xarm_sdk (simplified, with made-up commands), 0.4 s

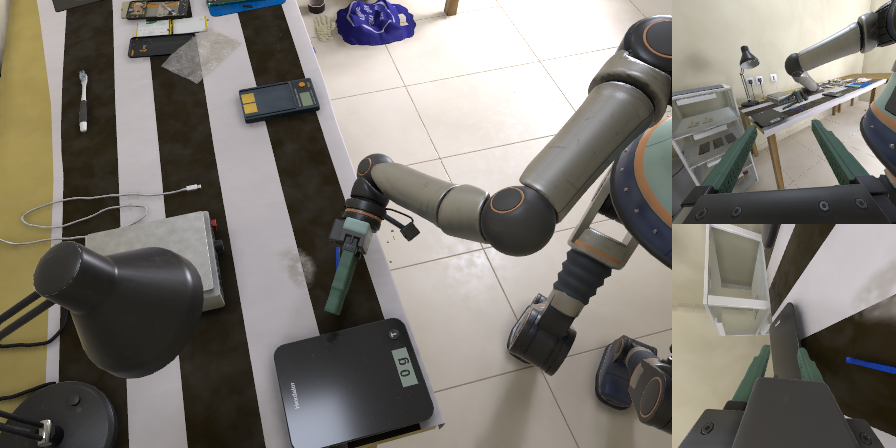R 450 -495 59, 90 17 -39, -38 -8 -92, 40. L 319 59 205, 19 -98 -7, -98 -19 -3, 80. Camera 763 -300 842, -48 -29 -83, -51 86 -1
right.set_servo_cartesian([449.9, -495.0, 58.7, -112.9, -0.5, -79.1])
right.set_gripper_position(425)
left.set_servo_cartesian([319.2, 58.7, 205.0, -159.9, -85.7, -99.3])
left.set_gripper_position(850)

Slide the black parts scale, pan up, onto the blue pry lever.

right.set_servo_cartesian([454.7, -491.0, 53.0, -108.4, -10.2, -74.5])
left.set_servo_cartesian([319.1, 58.6, 205.0, -159.8, -85.7, -99.4])
